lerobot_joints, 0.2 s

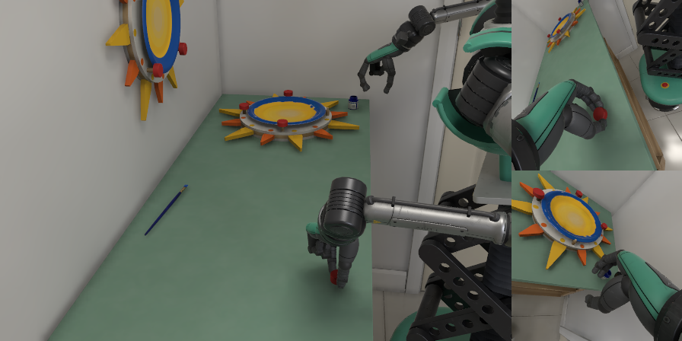R joints 69 105 -63 142 63 -56 53, 405 -322 103, 0 -1 -100, 100 -6 0, 43, tips 14 17 124, 24 76 125, 7 76 125, -10 40 66, -21 39 60. L joints 120 136 -113 122 109 -80 -76, 240 434 31, 0 0 -100, -46 89 0, 21, tips 16 -27 124, 24 -64 125, 6 -64 125, -10 -41 57, -21 -40 52. Torso joints 193. Base. Camera 18 1131 603, 42 -78 -46, -89 -46 -3
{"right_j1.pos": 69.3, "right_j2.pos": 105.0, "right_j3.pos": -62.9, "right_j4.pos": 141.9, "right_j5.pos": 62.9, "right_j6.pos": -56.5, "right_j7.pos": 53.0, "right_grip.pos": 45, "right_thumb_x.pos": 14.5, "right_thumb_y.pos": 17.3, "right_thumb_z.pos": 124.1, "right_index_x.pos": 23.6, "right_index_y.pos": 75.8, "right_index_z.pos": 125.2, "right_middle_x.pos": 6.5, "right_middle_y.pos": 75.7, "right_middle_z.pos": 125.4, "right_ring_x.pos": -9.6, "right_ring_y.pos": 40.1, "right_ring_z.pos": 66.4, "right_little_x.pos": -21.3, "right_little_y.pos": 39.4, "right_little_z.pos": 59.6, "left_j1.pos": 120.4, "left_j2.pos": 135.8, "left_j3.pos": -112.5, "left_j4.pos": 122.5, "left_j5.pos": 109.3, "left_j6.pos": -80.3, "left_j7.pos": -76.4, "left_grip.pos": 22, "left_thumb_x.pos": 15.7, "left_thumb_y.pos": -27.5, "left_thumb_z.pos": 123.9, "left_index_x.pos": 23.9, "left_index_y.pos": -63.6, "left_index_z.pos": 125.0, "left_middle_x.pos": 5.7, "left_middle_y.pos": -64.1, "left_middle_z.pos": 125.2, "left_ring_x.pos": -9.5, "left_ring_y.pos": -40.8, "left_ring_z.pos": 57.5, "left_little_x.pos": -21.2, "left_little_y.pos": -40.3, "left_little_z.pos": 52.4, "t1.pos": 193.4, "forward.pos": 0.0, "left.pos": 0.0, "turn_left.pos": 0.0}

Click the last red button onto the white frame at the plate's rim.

{"right_j1.pos": 69.4, "right_j2.pos": 105.1, "right_j3.pos": -62.7, "right_j4.pos": 142.0, "right_j5.pos": 63.2, "right_j6.pos": -56.6, "right_j7.pos": 52.9, "right_grip.pos": 45, "right_thumb_x.pos": 14.6, "right_thumb_y.pos": 17.3, "right_thumb_z.pos": 124.1, "right_index_x.pos": 23.4, "right_index_y.pos": 76.4, "right_index_z.pos": 125.0, "right_middle_x.pos": 6.6, "right_middle_y.pos": 76.3, "right_middle_z.pos": 125.4, "right_ring_x.pos": -9.7, "right_ring_y.pos": 40.2, "right_ring_z.pos": 65.8, "right_little_x.pos": -21.0, "right_little_y.pos": 39.5, "right_little_z.pos": 59.1, "left_j1.pos": 120.6, "left_j2.pos": 135.5, "left_j3.pos": -106.8, "left_j4.pos": 125.1, "left_j5.pos": 112.0, "left_j6.pos": -83.9, "left_j7.pos": -71.9, "left_grip.pos": 7, "left_thumb_x.pos": 16.6, "left_thumb_y.pos": -44.6, "left_thumb_z.pos": 118.8, "left_index_x.pos": 22.5, "left_index_y.pos": -55.9, "left_index_z.pos": 122.4, "left_middle_x.pos": 5.5, "left_middle_y.pos": -54.7, "left_middle_z.pos": 122.1, "left_ring_x.pos": -10.5, "left_ring_y.pos": -41.8, "left_ring_z.pos": 56.5, "left_little_x.pos": -20.8, "left_little_y.pos": -40.4, "left_little_z.pos": 52.2, "t1.pos": 192.4, "forward.pos": 0.1, "left.pos": 0.0, "turn_left.pos": 0.0}
